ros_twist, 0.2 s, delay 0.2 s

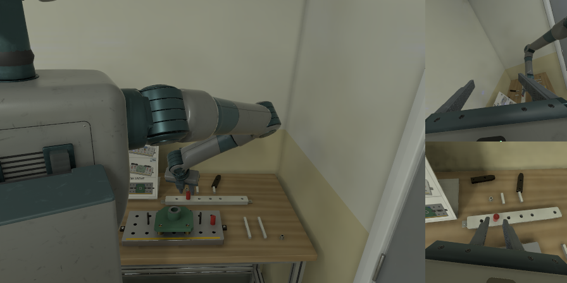R 518 -501 76, 44 -34 -83, -61 -79 0, 38. L 596 49 616, 4 -100 -7, -94 -1 -35, 128. Base. Camera -497 -53 805, 80 -44 -41, -46 -89 6

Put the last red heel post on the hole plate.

right_twist: {linear: {x: 0.028, y: -0.023, z: -0.056}, angular: {x: 0.00, y: 0.00, z: 0.00}}
right_gripper: {position: 0.038}
left_twist: {linear: {x: 0.000, y: 0.000, z: 0.000}, angular: {x: 0.00, y: 0.00, z: 0.00}}
left_gripper: {position: 0.128}
cmd_vel: {linear: {x: 0.000, y: 0.000}, angular: {z: 0.00}}
